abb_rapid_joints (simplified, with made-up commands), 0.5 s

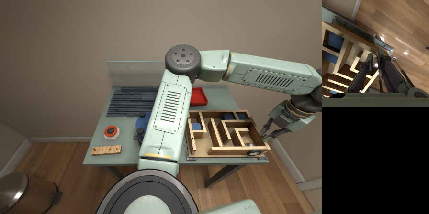R joints 21 108 88 101 73 88 -48, 374 -479 98, 0 0 -100, -96 -28 0, 12. Torso joints 615. Base. Head -14 49. Camera 232 -19 542, 64 -16 -75, -24 -97 0
MoveAbsJ [20.7,107.6,88.2,101.0,72.6,88.3,-48.0], v10, fine, tool0;
g_MoveTo 12.0;
Set_torso [615.1];
Set_base [0.0,0.0,0.0];
Set_head [-13.7,48.7];

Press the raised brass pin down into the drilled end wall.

MoveAbsJ [22.1,108.8,87.0,98.8,71.2,89.8,-47.6], v50, fine, tool0;
Set_base [-0.2,0.0,0.0];
